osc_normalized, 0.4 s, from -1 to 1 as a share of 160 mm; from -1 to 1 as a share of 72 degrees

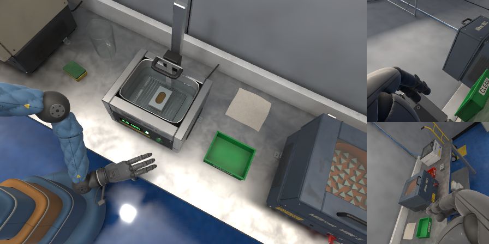R 461 -114 670, -22 95 -21, 93 13 -35, 96, tips 17 -13 122, 29 106 124, 6 107 125, -18 107 121. L 479 426 93, 42 72 -55, -55 -28 -79, 93, tips 17 8 123, 29 -101 124, 6 -102 125, -17 -100 121. Camera 629 304 969, -10 38 -92, 89 45 8

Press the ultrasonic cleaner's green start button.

[0.000, -0.002, 0.000, 0.000, 0.000, 0.000, -1.00, 0.000, 0.000, 0.000, 0.000, 0.000, 0.000, 0.000, 0.000, 0.000, 0.000, 0.000, 0.000, -0.002, -0.146, 0.100, 0.000, 0.000, 0.000, -1.00, -0.001, 0.006, -0.002, 0.003, -0.007, 0.000, 0.000, 0.000, 0.000, -0.002, -0.015, 0.001]
